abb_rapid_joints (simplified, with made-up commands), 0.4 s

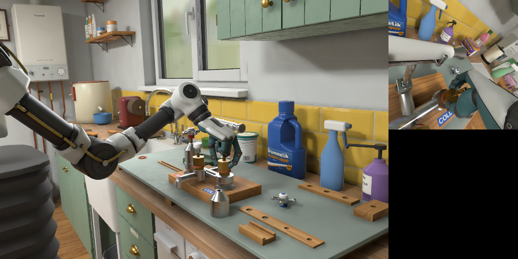R joints 39 -8 76 -39 -95 54, 581 -262 146, 0 0 -100, 49 -87 0, 28, tips 14 25 124, 24 69 125, 7 68 125, -10 41 57, -22 41 52. Torso joints 455. Base. Camera -80 -934 416, 63 76 -18, 77 -64 -4
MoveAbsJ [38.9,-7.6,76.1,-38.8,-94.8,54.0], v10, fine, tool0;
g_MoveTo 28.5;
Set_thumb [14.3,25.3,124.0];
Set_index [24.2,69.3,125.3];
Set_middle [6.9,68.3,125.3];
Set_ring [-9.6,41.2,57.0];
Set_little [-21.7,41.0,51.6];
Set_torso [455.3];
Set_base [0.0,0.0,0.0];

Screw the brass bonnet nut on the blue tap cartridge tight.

MoveAbsJ [55.9,-7.5,43.2,-40.5,-112.0,104.5], v400, fine, tool0;
g_MoveTo 13.9;
Set_thumb [17.0,46.7,117.5];
Set_index [22.6,58.0,122.5];
Set_middle [6.1,56.3,121.3];
Set_ring [-10.6,42.2,56.1];
Set_little [-21.3,41.1,51.4];
